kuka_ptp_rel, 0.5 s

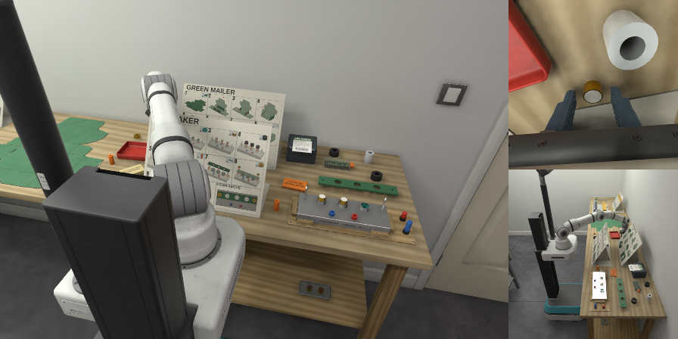R joints -30 76 42 -13 74 -45, 693 312 22, -5 -27 -96, 99 -17 0, 44. Torso joints 588. Base. Camera -433 -248 734, 81 15 -57, 20 -98 3

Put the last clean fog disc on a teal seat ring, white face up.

PTP_REL {A1 -0.04, A2 -0.13, A3 0.22, A4 0.00, A5 -0.06, A6 0.05}
GRIP(0.0)
